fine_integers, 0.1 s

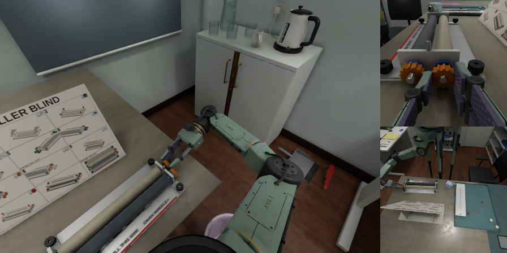R 627 90 780, -73 62 -28, 65 76 0, 28. Base. Head 2 45. Camera 238 3 1347, 71 2 -70, 3 -100 0
62683,9031,77988,-6524,-17640,-4895,2846,0,0,0,313,7801

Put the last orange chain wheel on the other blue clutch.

62686,9025,77996,-6584,-17673,-4821,4365,-5,1,0,335,7812
